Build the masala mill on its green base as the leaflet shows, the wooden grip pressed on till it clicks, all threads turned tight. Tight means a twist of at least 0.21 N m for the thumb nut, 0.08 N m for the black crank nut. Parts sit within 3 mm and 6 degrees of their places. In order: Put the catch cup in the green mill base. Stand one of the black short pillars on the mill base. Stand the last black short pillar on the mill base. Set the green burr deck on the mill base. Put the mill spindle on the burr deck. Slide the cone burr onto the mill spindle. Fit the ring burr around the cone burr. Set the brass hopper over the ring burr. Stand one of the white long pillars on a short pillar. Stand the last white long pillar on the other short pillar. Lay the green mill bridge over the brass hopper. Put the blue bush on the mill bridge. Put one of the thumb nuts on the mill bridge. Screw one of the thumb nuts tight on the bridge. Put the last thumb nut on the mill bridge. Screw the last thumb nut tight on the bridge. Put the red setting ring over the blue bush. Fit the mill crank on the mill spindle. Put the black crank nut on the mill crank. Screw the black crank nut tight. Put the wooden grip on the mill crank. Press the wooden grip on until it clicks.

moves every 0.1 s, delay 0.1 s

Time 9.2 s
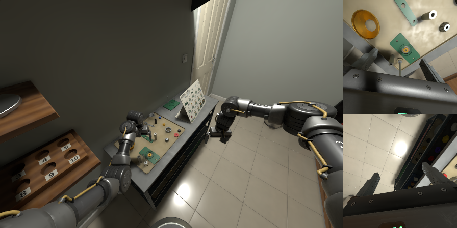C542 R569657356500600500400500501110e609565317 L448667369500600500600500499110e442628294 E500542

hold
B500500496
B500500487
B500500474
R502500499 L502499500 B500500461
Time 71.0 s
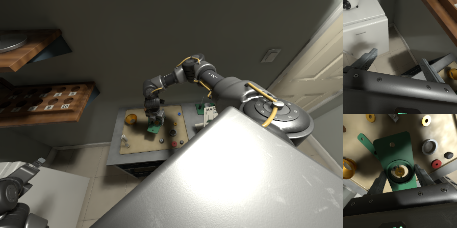C554 R478668359500600500593500464071e531571370 L361620269439570538554500584110e427640213 E459554

R550479527500517499500
R550480526500517499500
R551481527500517500500
R552483527500517500500
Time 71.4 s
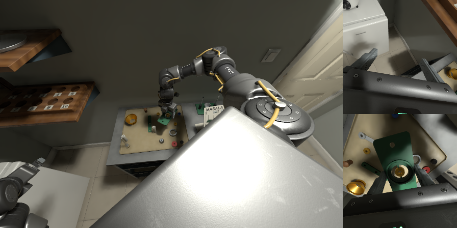C554 R498660370500600500582500443071e553565372 L361620269439570538554500584110e427640213 E459554

R552484527500517500500e549485495
R552485527500517500500e546484493
R551487527501517500500
R552489527500517500500
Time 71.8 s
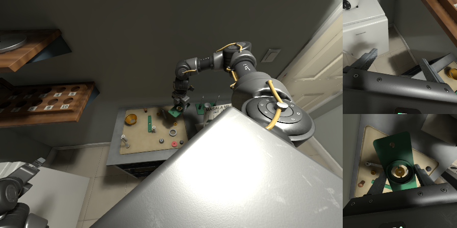C554 R521655382500600500564500423071e572560369 L361620269439570538554500584110e427640213 E459554

R553490528500517499500
R553491528500517499500
R553493529501517500500
R553494528501517500500
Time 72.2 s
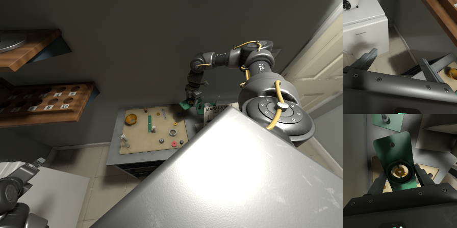C554 R540653392500600499547500412071e586558364 L361620269439570538554500584110e426640213 E459554

R553495528501516500500
R552494527500516500500
R552495527500517500500
R552495527500517499500
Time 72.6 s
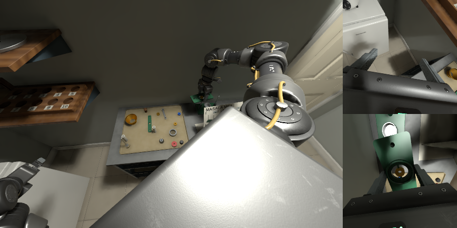C554 R561651403499600499526500403071e594557359 L361619269439570538554500584110e426640213 E459554

R549498525500515499500
R542502522501513499500e498499502
R527508514501509499500
R511510507
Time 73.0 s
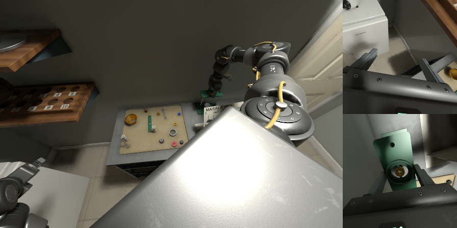C554 R578654412500600500508500400071e593557359 L360620269439569538554501584110e426640212 E459554

R501507501
R499501499500500500500
hold
hold
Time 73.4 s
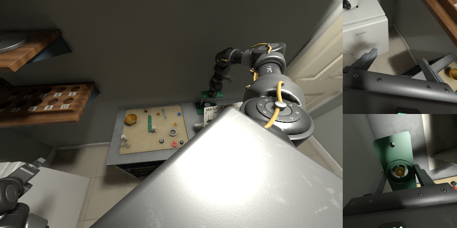C554 R578656413500600500508500400071e593558360 L361620269439570538554500584110e427640212 E459554

hold
hold
hold
R499496498
R499496498
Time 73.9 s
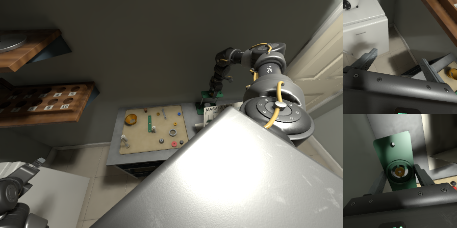C554 R578656413500600500508500400071e593558360 L361620269439570538554501584110e426640212 E459554

hold
hold
hold
R499500500
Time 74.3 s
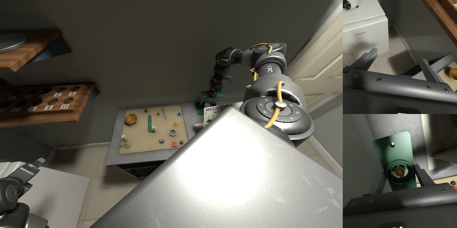C554 R578656412500600500508500400071e593558360 L360620269439570538554501584110e426640212 E459554

R499503499
R499506499
R500508499
R500506500
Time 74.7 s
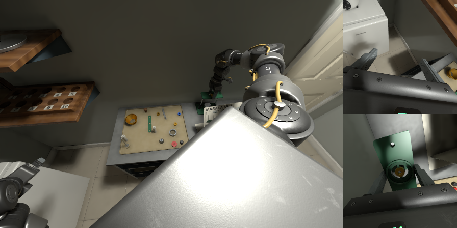C554 R578659412500600500508500400071e592560360 L361620269439570538554501584110e426640212 E459554

R500504499
hold
hold
hold
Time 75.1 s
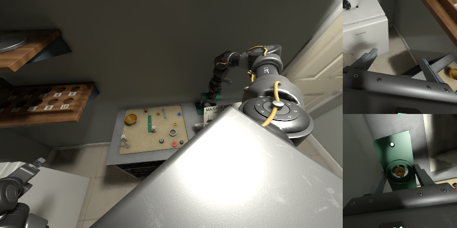C554 R578660412500600500508500400071e591560361 L361620269439570538554500584110e426640212 E459554

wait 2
R499499499
R499502499
R499503499
R499503500
R499502500
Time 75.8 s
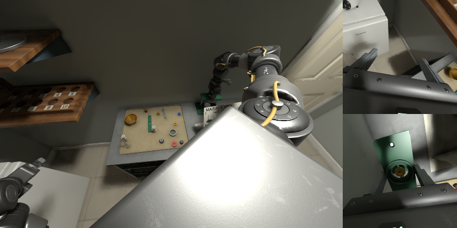C554 R578662412500600500508500400071e590561361 L360620269439570538554501584110e426640212 E459554

R500502499501500501500
hold
hold
hold
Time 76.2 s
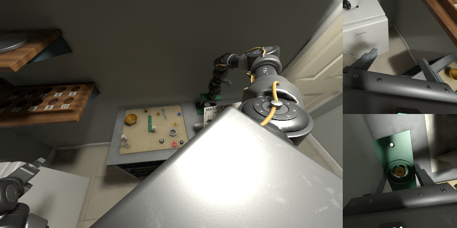C553 R578663413500600501508501400071e591562361 L361620269439569538554500584110e427641213 E459554

R499500499
R499498499
R499496499
R499495499
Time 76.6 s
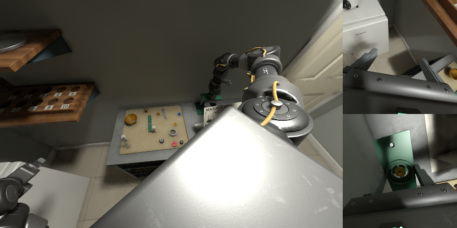C554 R578662412500600501508501400071e591561360 L361620269439570538554501584110e426641212 E459554

hold
R499495499500500500500
hold
hold
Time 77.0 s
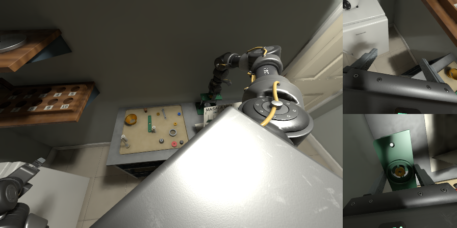C554 R578662412499600500508500400071e591561360 L361620269439570538554501584110e426640212 E459554

hold
R500499500
R500500500
R500501500
R500501499
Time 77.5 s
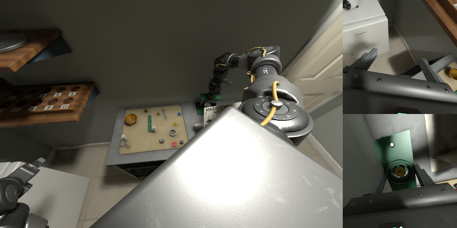C554 R578663413500600500508500400071e591562361 L361620269439570538554500584110e426640213 E459554

R500501499
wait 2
R500500499
R500498499
R500496499
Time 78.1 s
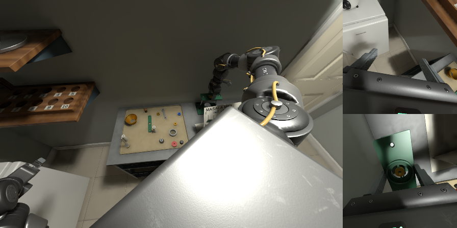C554 R578663413500600500508500400071e591562361 L361620269439570538554500584110e427641213 E459554

R500495499
R500494500500500500500
hold
hold
